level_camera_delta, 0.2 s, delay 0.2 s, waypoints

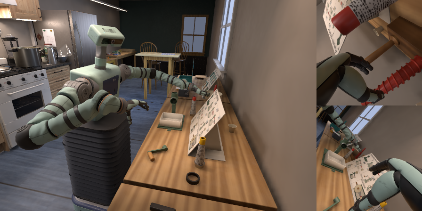R -84 341 722, 29 88 37, 65 -47 60, 81, tips 13 -10 103, 18 89 104, 3 90 105. L 391 424 1321, 97 22 13, -13 0 99, 48, tips 13 -9 104, 20 -70 105, 5 -70 105. Base. Camera 598, 1 37 93, 100 -2 0

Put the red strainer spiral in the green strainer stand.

R499500501t500500500i500500500m500500500 L512504505500508501501t500500500i500500500m500500500 B500501500
